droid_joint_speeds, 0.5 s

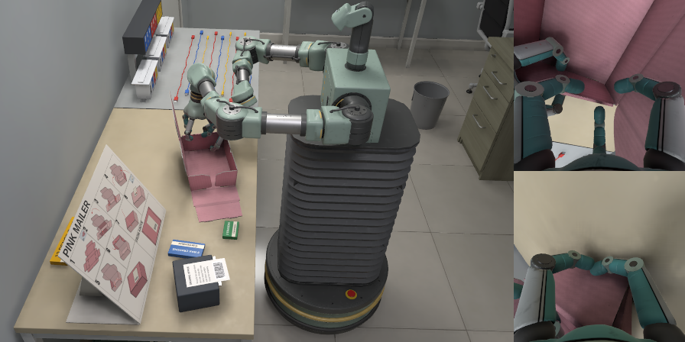R joints 83 27 -103 120 -164 92 101, 508 -58 3, 52 11 -85, -78 48 -41, 13, tips 0 -17 130, -3 -4 128, -19 10 131. L joints 89 5 -87 75 -141 118 101, 563 -10 81, 13 11 -98, 31 94 15, 47, tips 0 32 132, 27 -16 132, -28 -16 133. Torso joints 285. Base. Camera 339 1412 1105, 0 -77 -64, -100 -2 3

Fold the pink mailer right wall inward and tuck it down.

[0.00, 0.00, 0.00, 0.00, 0.00, 0.00, 0.00, 0.91, 0.000, -0.023, 0.014, 0.022, 0.015, 0.023, -0.024, 0.014, 0.018, 0.00, 0.00, 0.00, 0.00, 0.00, 0.00, 0.00, 0.67, 0.000, 0.000, 0.000, 0.000, 0.000, 0.000, 0.000, 0.000, 0.000, 0.000, 0.000, 0.000, 0.000]
